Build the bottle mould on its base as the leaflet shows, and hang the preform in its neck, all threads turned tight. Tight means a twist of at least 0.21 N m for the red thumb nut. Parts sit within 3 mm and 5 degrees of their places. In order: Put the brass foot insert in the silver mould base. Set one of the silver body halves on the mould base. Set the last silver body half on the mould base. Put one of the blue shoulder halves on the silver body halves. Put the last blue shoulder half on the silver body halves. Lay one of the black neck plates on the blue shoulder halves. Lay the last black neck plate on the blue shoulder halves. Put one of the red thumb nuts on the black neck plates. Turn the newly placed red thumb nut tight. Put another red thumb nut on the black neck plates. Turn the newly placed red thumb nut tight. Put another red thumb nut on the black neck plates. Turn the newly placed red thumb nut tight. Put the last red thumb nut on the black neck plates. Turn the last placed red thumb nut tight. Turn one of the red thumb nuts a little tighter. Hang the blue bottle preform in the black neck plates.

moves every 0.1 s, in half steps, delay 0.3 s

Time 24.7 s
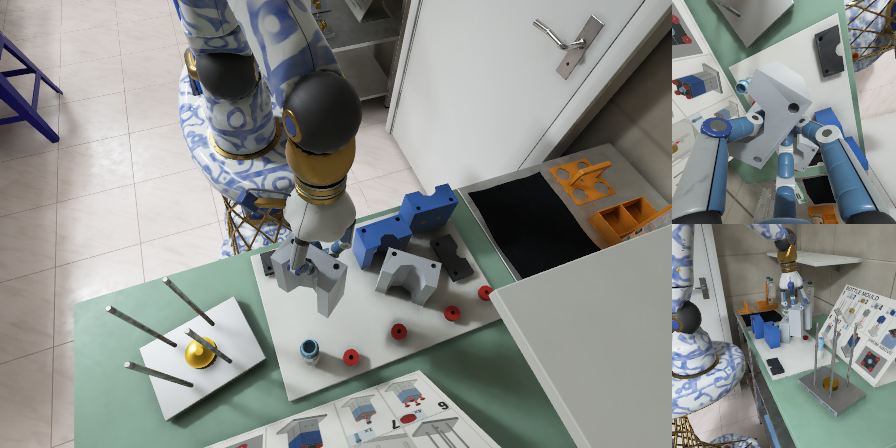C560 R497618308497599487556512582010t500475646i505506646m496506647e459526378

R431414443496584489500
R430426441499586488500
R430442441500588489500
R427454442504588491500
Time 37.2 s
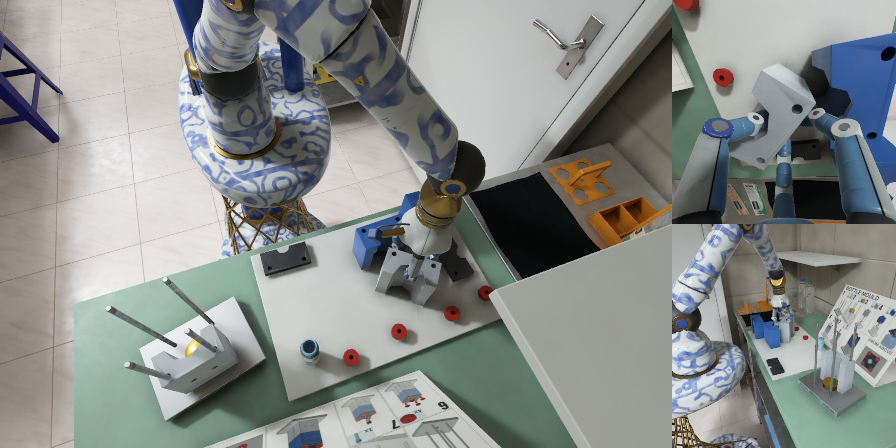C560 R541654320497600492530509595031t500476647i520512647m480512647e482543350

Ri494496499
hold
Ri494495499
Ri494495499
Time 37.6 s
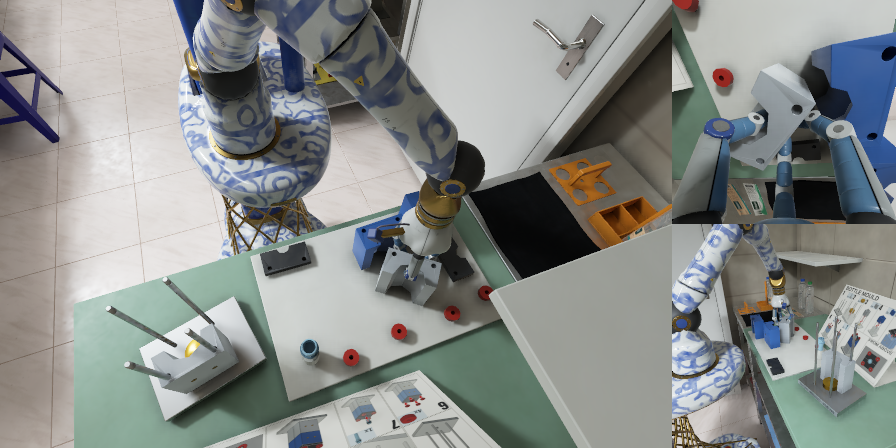C560 R541654321498600491530509595027t500476647i515510648m482511646e482543350

hold
R500500500i493494498
Ri493493498
Ri493493498
Rt500502499
Rt500514494i483487488m514492493
Rt500525487i471480474m527484482
Rt500533481i464475462m534480473
Rt500532481i472476469m525482480
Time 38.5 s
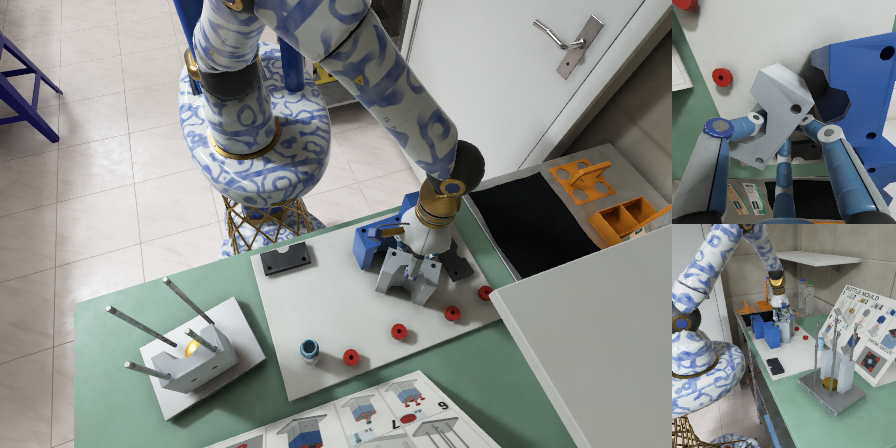C560 R541653321498600492530509595024t500475647i510509649m481511646e482543350

Rt500532481i473476471m525483479
Rt500531482i472476468
hold
hold
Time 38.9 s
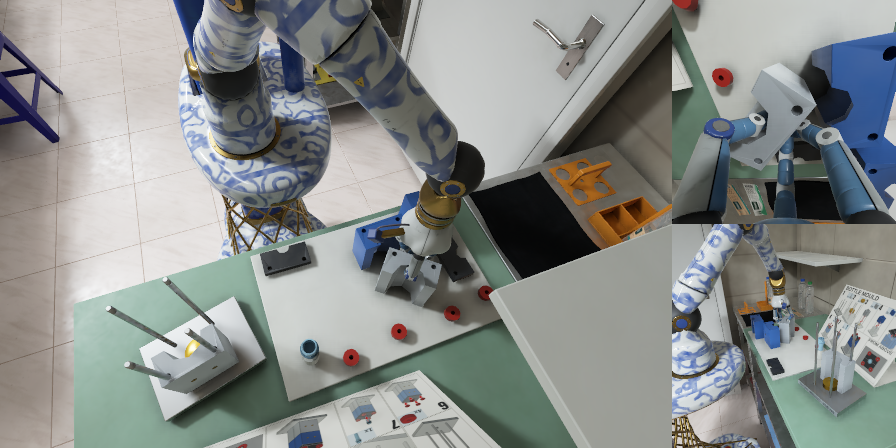C560 R541654320498600492530509595012t500478646i501508645m491508642e482543350

hold
hold
R499496502
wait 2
R497474501
R496450498500504500500
R483420488496526498500
R470400478493552497500
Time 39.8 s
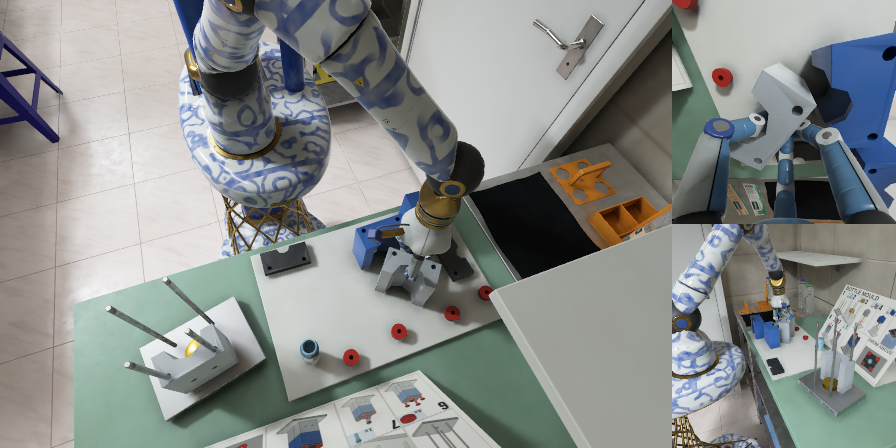C560 R541654321497600492530509595012t500478646i501508645m491508642e482543350

R458402471491570496500
R454418467492580494500
R452432466494584493500
R451436468496584494500
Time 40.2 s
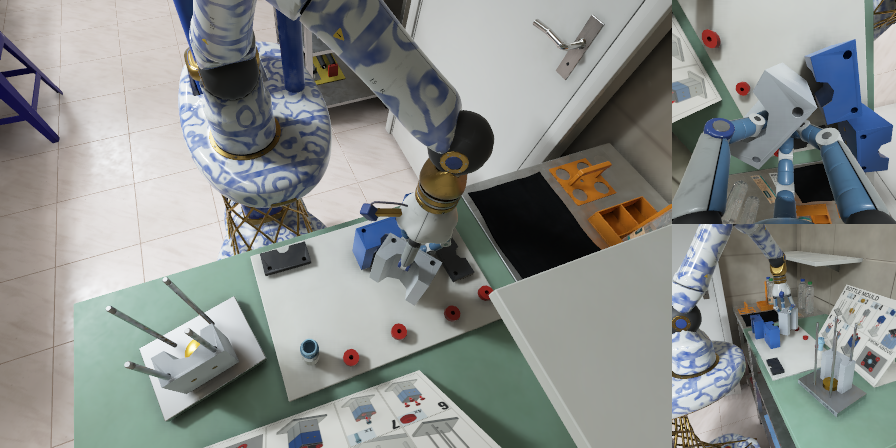C560 R536637318497599490553510584012t500478646i501508644m491508642e476537357

R448440469496584494500
R448446469497584492500
R447448470500584491500
R448450473500582491500
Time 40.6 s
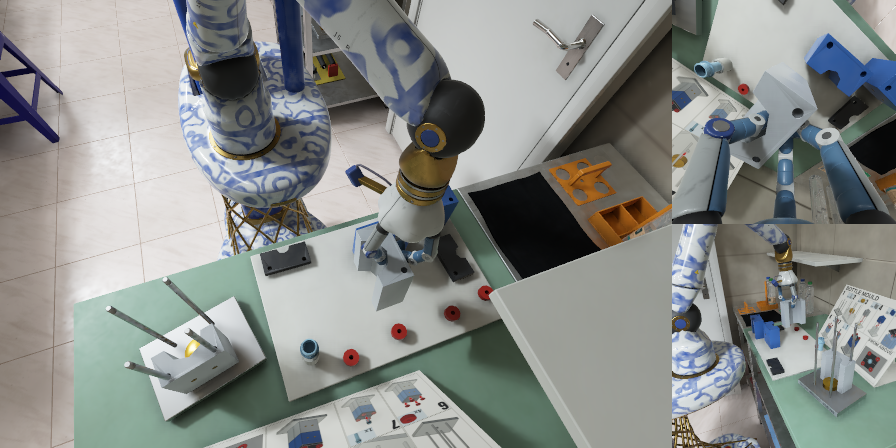C560 R527625311496599489590508544012t500478646i501508644m491508642e471532365

R448452475500582491500
R447454477501582492500
R447454477502582490500
R446456479502584490500
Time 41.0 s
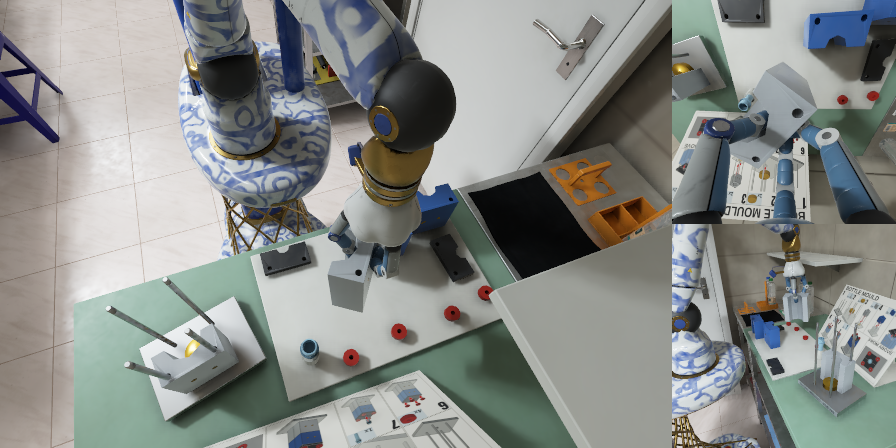C560 R515614304497599490597500474012t500478646i501508644m491508642e467529369

R443456480502584490500
R443458481505582489500
R444460482505582489500
R444460484505582489500
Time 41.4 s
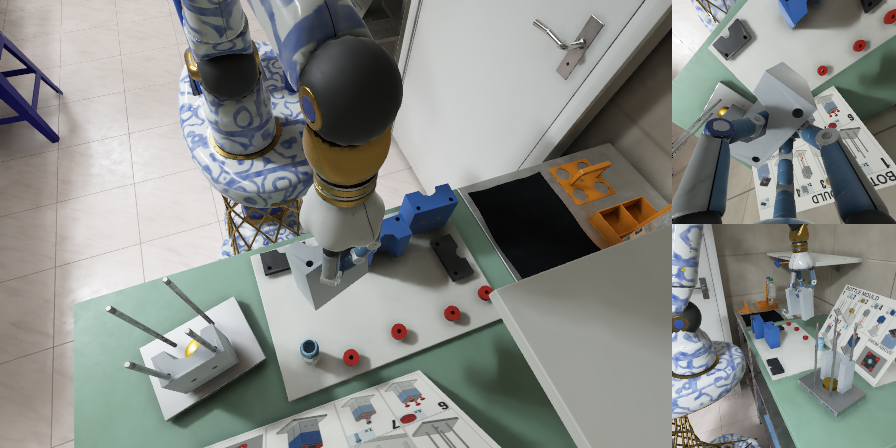C560 R503605299500600493563494422012t500478646i501508644m491508642e463528372

R443462486507582490500
R440462487507582490500
R442464488507582490500
R441466490507582490500
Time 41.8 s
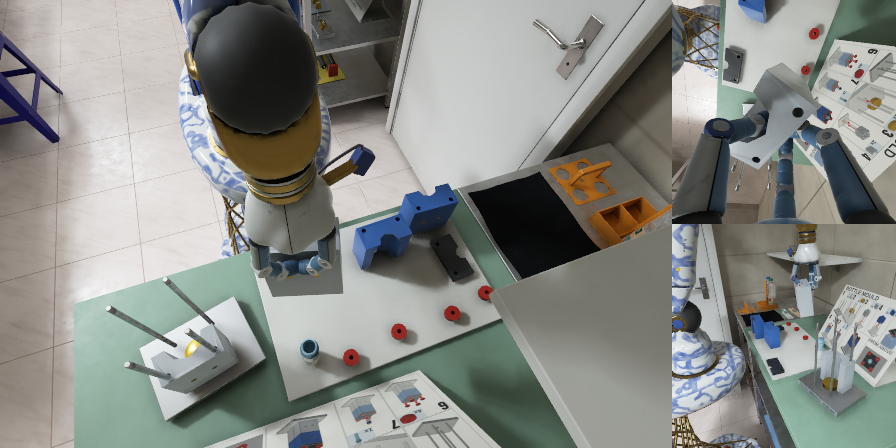C560 R491598296506600494504494400012t500478646i501508644m491508642e460527375

R442466492507582490500
R440466491507582490500
R441468494508582491500
R439470495508582491500
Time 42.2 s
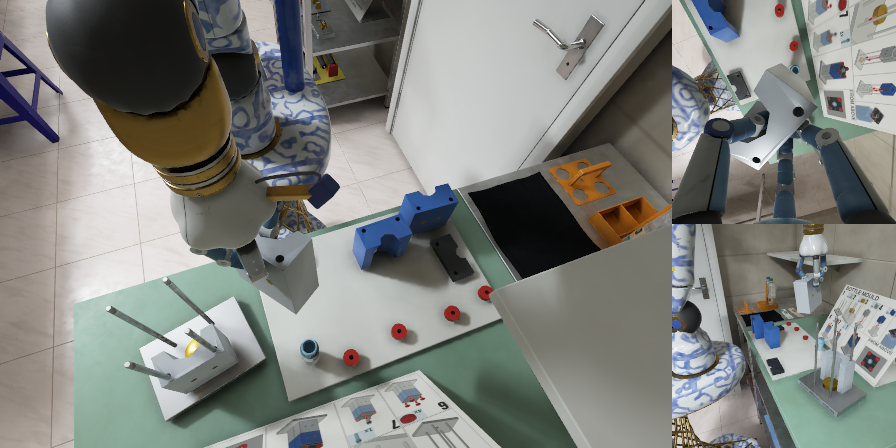C560 R479592293510599494445501416012t500478646i501508644m491508642e458527376

R438472497508582492500
R440474498508582492500
R440476498508584492500
R439478499507584494500
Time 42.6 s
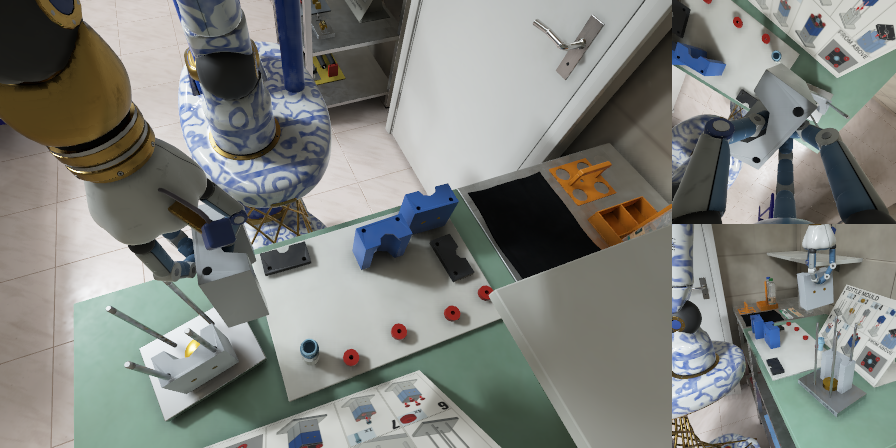C560 R466586291513599492407509464012t500478646i501508644m491508642e455526377

R438482501508582497500
R437486503508582497500
R439494504510582498500
R441504505509578500500
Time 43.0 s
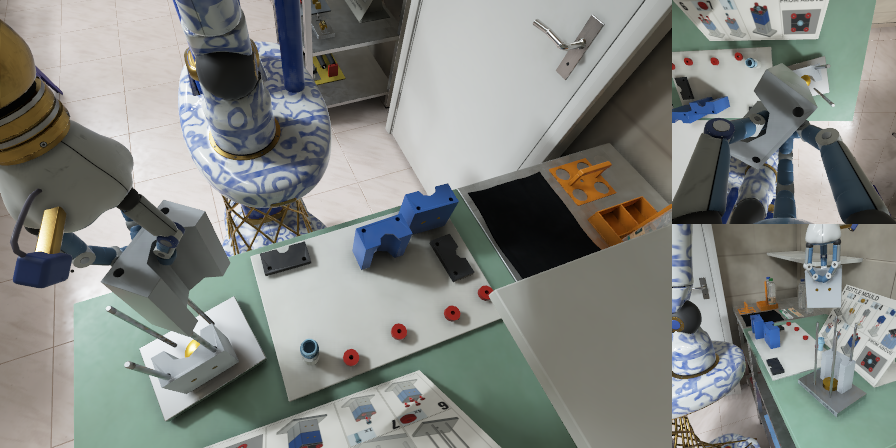C560 R453582291511599490405514527012t500478646i500508644m491508642e454526378

R457518503506558501500
R475526502504536502500
R488516503502516501500
R497502503500504500500
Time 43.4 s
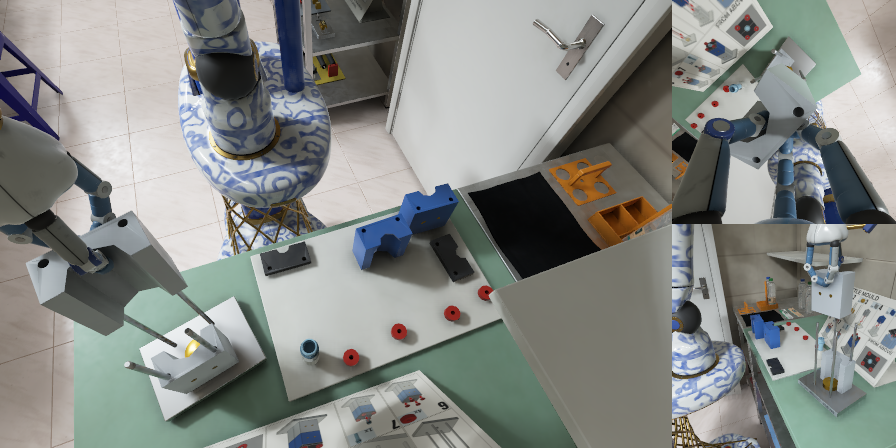C560 R440584291506599492436511576012t500478646i500508644m491508642e452526376

hold
hold
hold
hold
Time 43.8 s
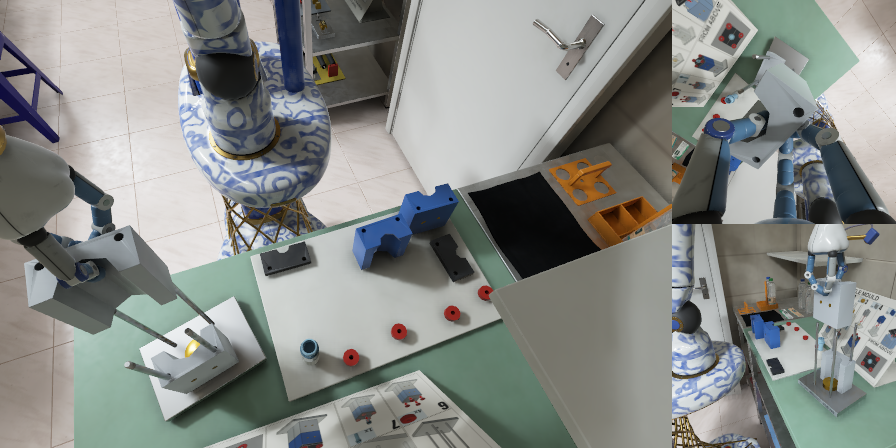C560 R438588292505600493445509583012t500478646i500508644m491508642e452527375

R500496500499494497500
R499502497500490496500
R499506497500488496500
R498506499500490496500
R499504502499494497500
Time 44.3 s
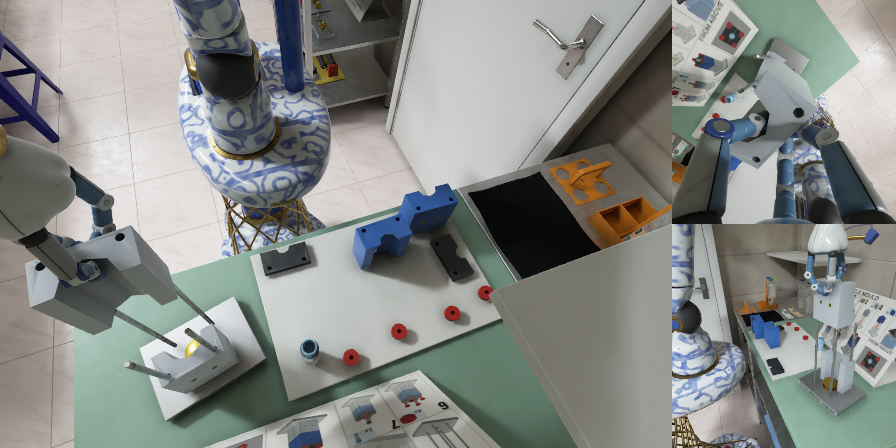C560 R438588292505600493443509582012t500478646i500508644m491508642e452527375

R499502502
R499502502
R500504500
hold
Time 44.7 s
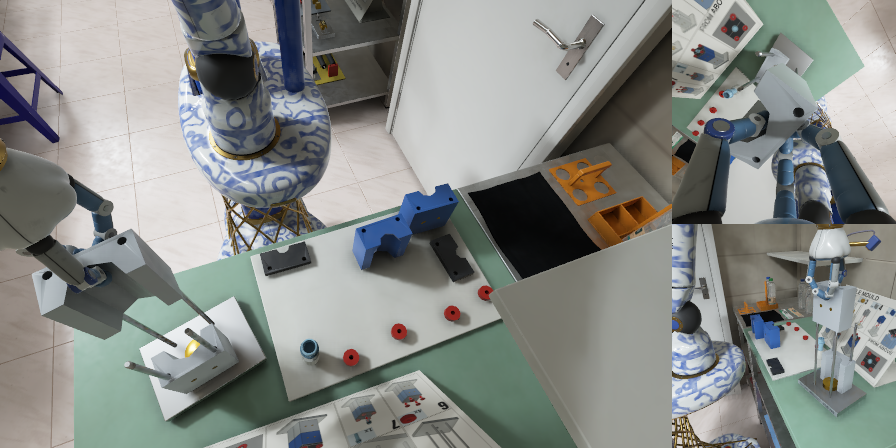C560 R438591291508599494438510578012t500478646i500508644m491508642e452527373

hold
R501492503
hold
hold
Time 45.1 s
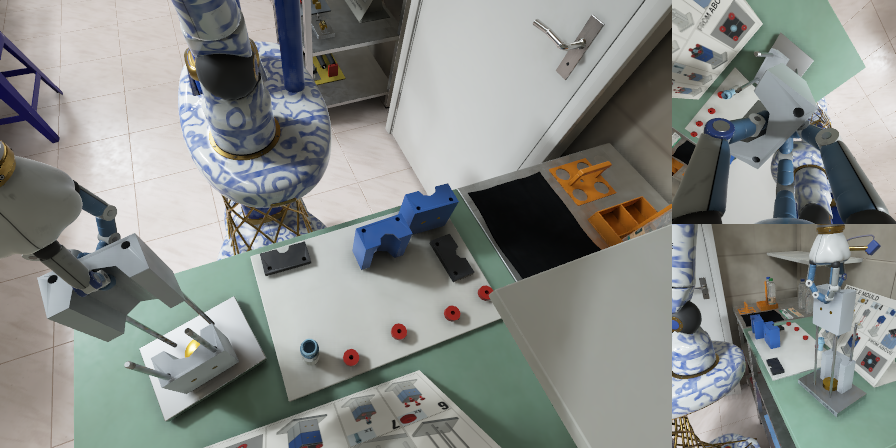C560 R438593291508599494438510578012t500478646i500508644m491508642e452527373

hold
R499500502
R499506502
R499510502
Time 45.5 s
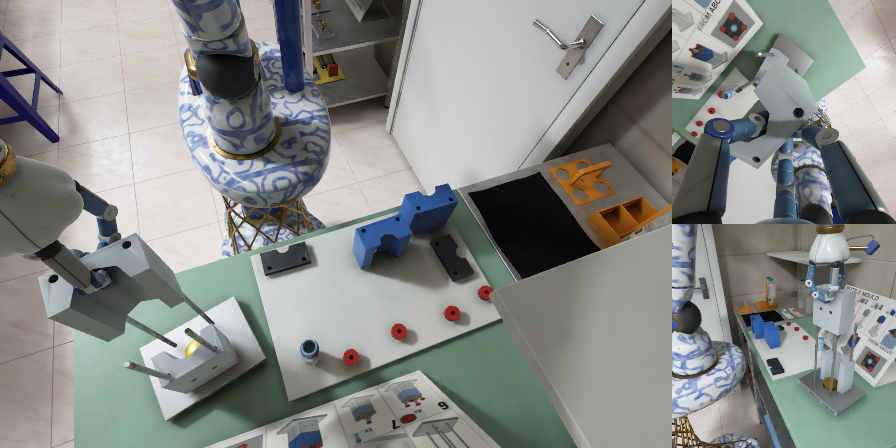C560 R438593291508599494438510578012t500478646i500508644m491508642e452527373

R499508502
R501502503500498500500
hold
hold
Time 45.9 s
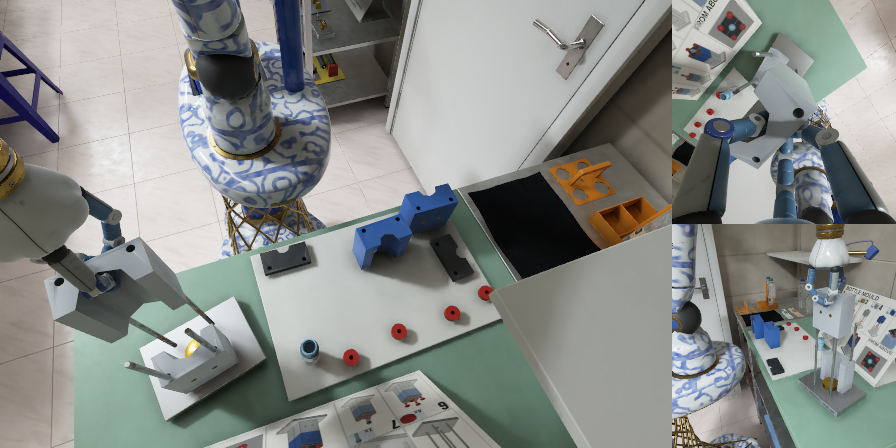C560 R438595291508599494438510578012t500478646i500508644m491508642e452527373

R501496503
R499492502
R500490500500500500500
R499490502
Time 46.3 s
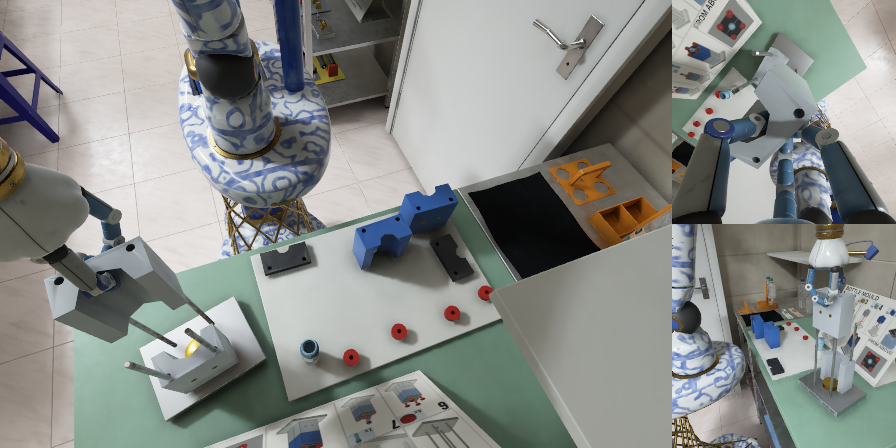C560 R438595291508600494437509577012t500478646i500508644m491508642e452527373

R499498502
R499502502
hold
R500502500
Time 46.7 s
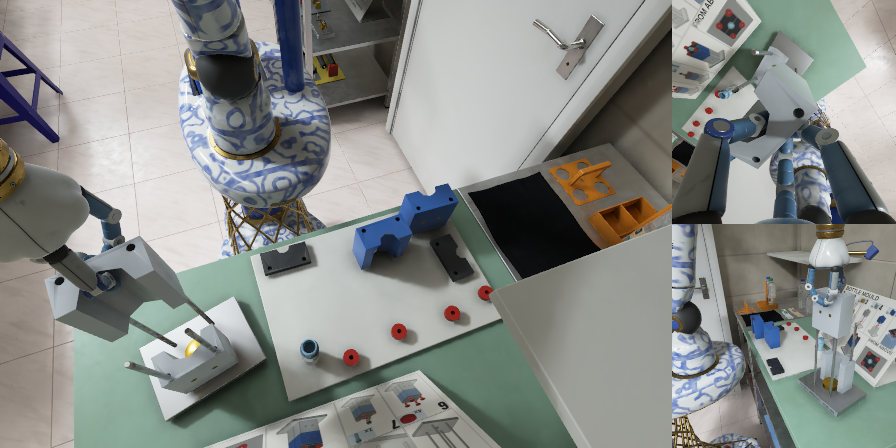C560 R438595291508600495437509578012t500478646i500508644m491508642e452527373

hold
hold
R501496498503500499500
R501492498
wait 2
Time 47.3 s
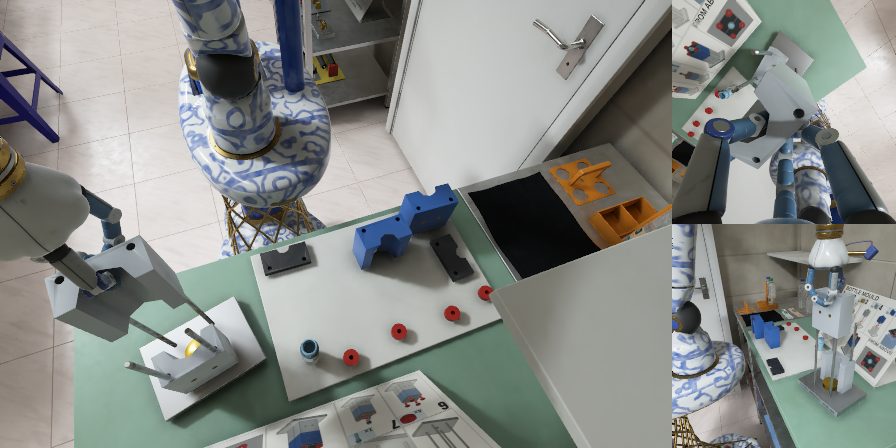C560 R437595291508600495437509577012t500478646i500508644m491508642e452527373

R499498502
R500502500
hold
R500502500
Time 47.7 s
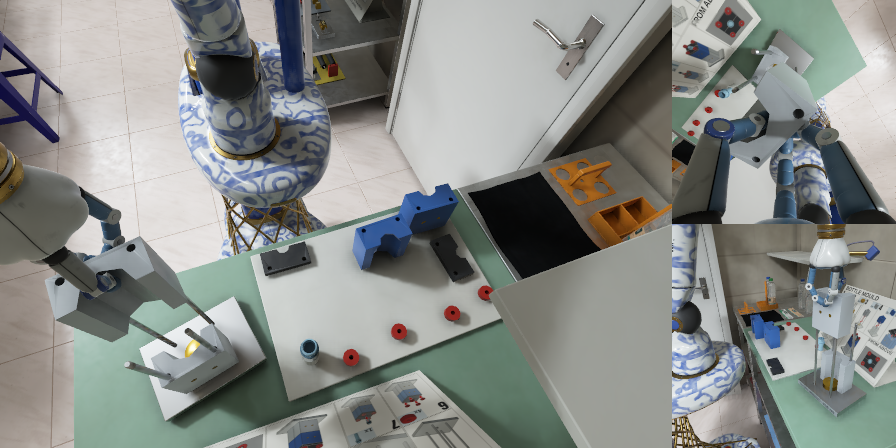C560 R438595291508600496437508578012t500478646i500508644m491508642e452528372

hold
hold
R500496500
R500490500
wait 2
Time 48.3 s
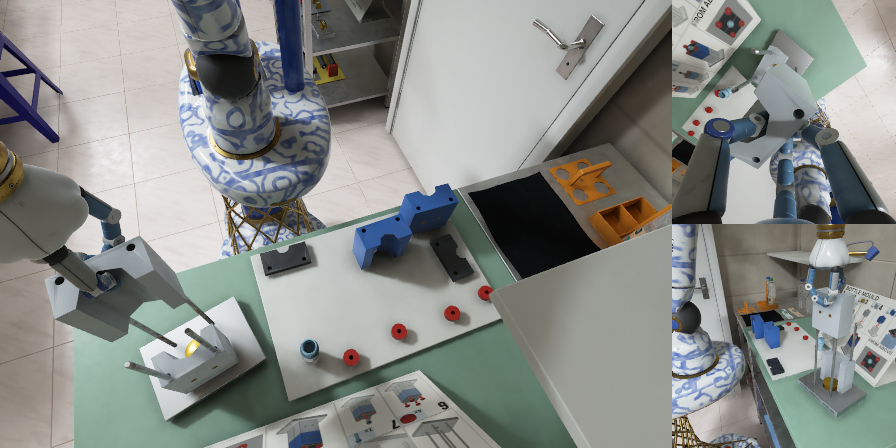C560 R438595291508600496437508578012t500478646i500508644m491508642e452527372

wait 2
R501492503498500499500
hold
R501494503
R500500500498500499500
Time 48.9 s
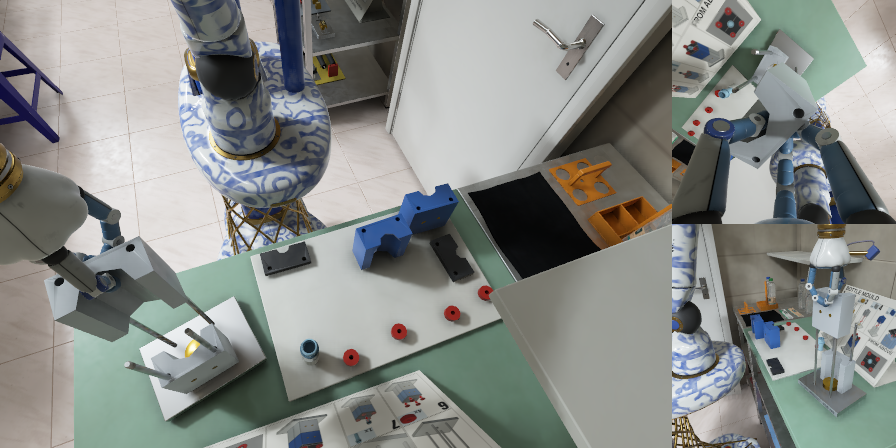C560 R438595291508600496437508578012t500478646i500508644m491508642e452528372

R500502500
R499500502
R499496502
hold
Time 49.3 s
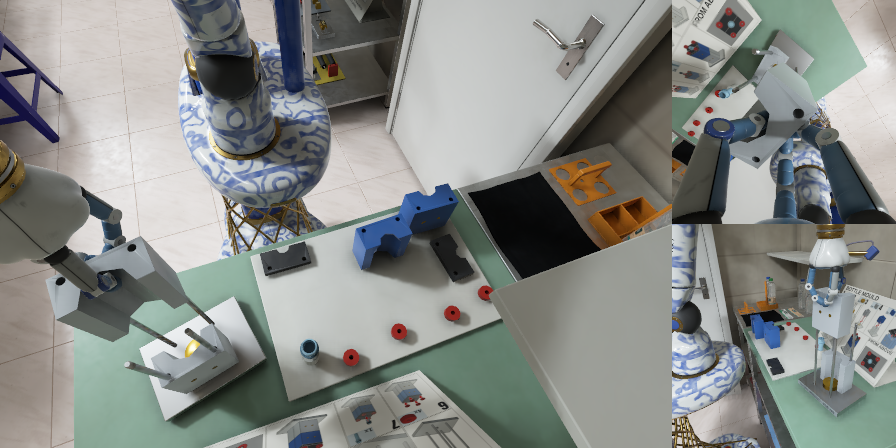C560 R438595291508600496437509578012t500478646i500508644m491508642e452527372

hold
R499512502
R499534502500500500500
R499552502502500501500
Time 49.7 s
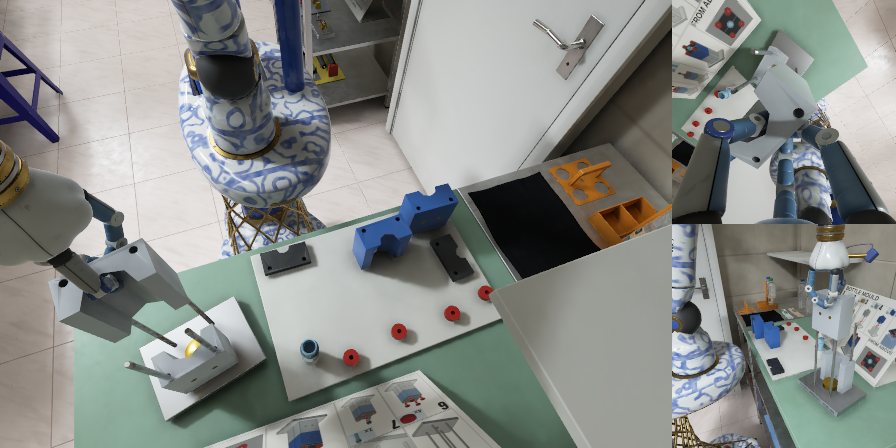C560 R438596291508600495437509578012t500478646i500508644m491508642e452527372

R499562502
R499568502502500501500
R499566502
R499554502502500501500
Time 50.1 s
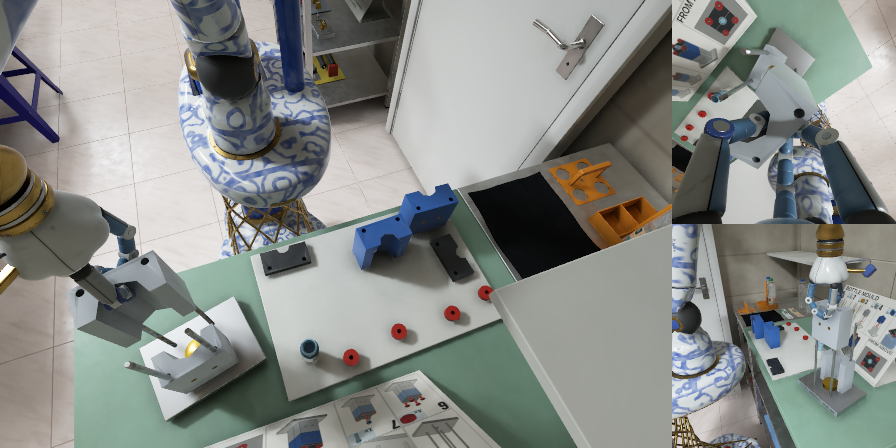C560 R438606291508600497437507578012t500478646i500508644m491508642e452528371

R498540504
R498526504
R498516504
R499504502
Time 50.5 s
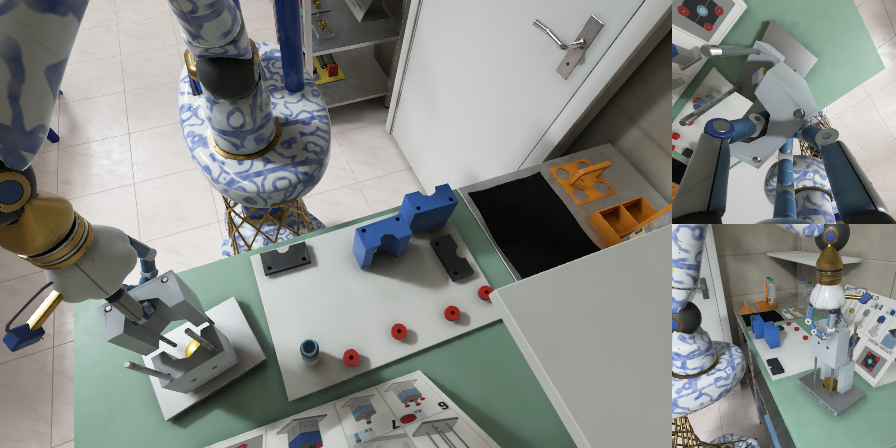C560 R438620291507600498437506578012t500478646i500508644m491508642e453530366

hold
hold
R498510505489500495500i473477469
R497526507476500490500t500530483i474477471m524484480
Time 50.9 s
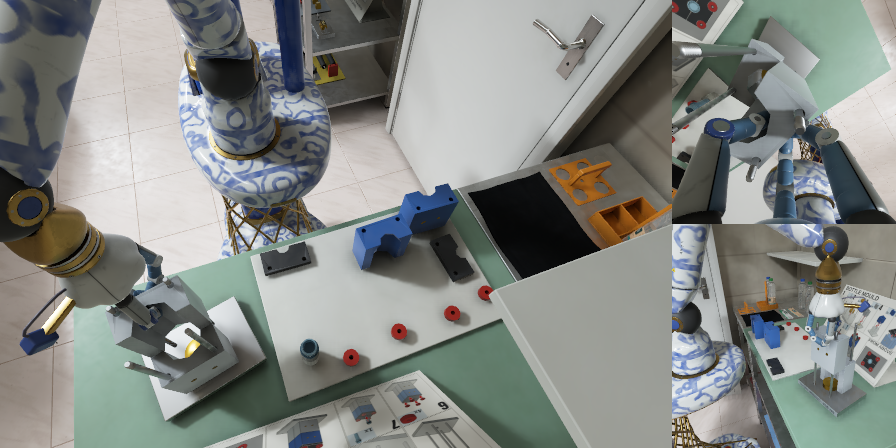C560 R438625291507600498437506578012t500478646i500508644m491508642e453530364

R497536507470500485500t500529484i474477472m523484481
R494538508470500485500i475478473m523485482
R495540507480502491500m522485482
R497540507492502499500i476479474m522486483
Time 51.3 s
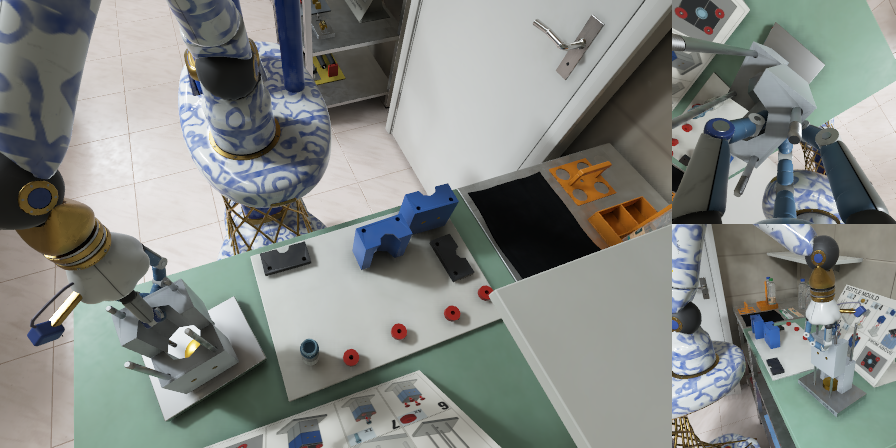C560 R438628291510599490438514577012t500477646i500508644m491507642e452529367

R498538505506500507500
R498534505515500511500i476479475e503514464
R496530505512500507500t500531483e500512470
R496526505e497510477
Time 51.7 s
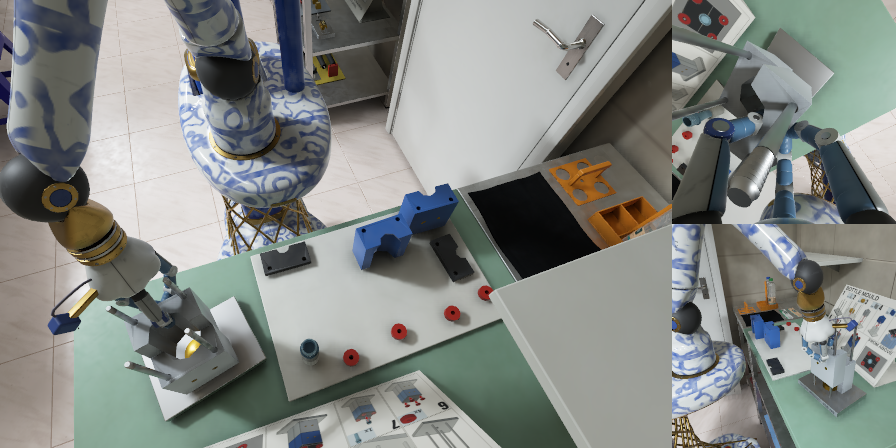C560 R437639292515596478439526574013t500475648i500507644m490506642e450529367

R498530504504500500500e495512476
R498526504501500498500e493510482
R499522502498498495500e489510484
R499518502496498494500e487508490
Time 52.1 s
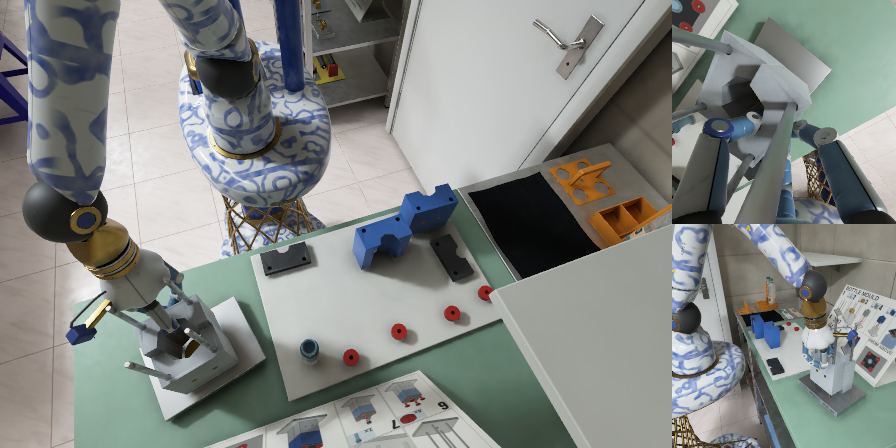C560 R437646292510598483438520576012t500474648i500505644m490504642e450531361

Ri477481475m522488484e491504496
R499500502498500499500
hold
hold
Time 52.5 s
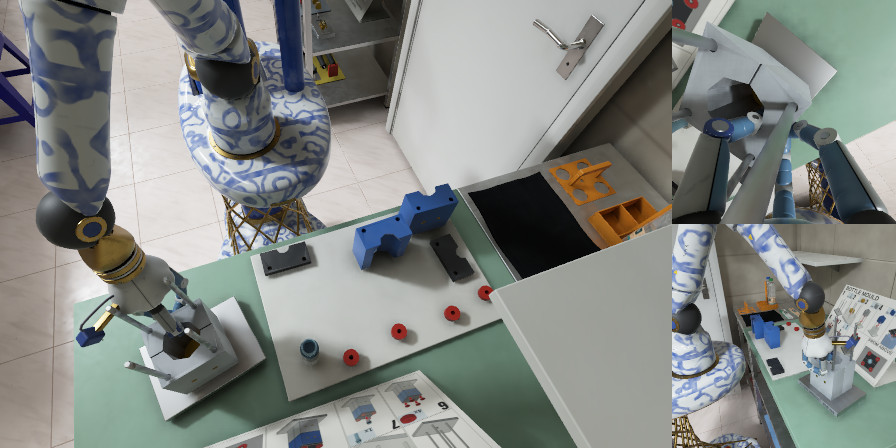C560 R437651292513597480439523575012t500474648i500506644m490505642e448533359

R499502502t500525488i481485483m517491489
R499500502t500509497i493494495m506497497
Rt500499500i501500500m500500501
Rt500499500i501501500m499501500
Rt500498500i501501500m499501500
Rt500499499i501501499m499502499
